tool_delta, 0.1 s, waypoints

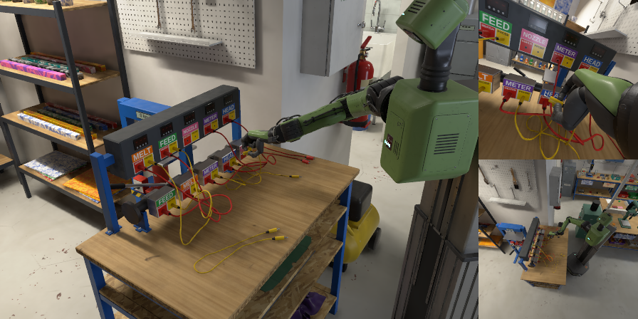R 7 697 1350, -44 89 10, -59 -37 72, 0, tips 19 36 106, 19 56 108, 7 45 63, -10 44 55. Base. Camera 855, -2 47 88, 100 3 0

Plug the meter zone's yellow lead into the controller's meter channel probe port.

R495519492496498516500t502523484i506478482m500499501r500500500 B500500500
